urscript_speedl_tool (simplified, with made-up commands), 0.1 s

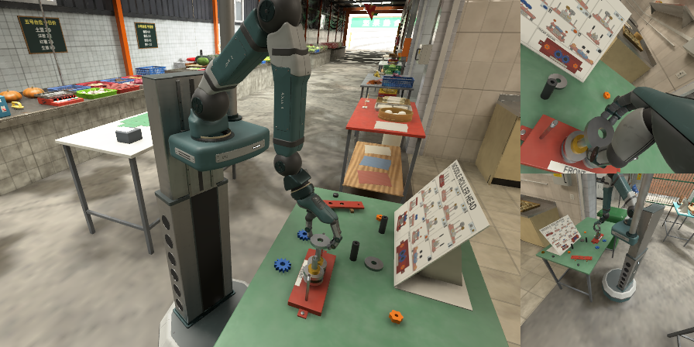R 174 514 642, 0 100 0, 78 0 -63, 49, tips 15 15 124, 24 78 125, 6 79 125. Base. Camera 652, 0 44 90, 100 -1 0

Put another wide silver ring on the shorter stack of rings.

speedl(in_tool([-0.002, -0.007, 0.061, 0.00, 0.00, 0.00]), a=5)
rq_move(165)
set_thumb([0.000, 0.000, 0.000])
set_index([0.000, 0.000, 0.000])
set_middle([0.000, 0.000, 0.000])
set_base([0.000, 0.000, 0.00])
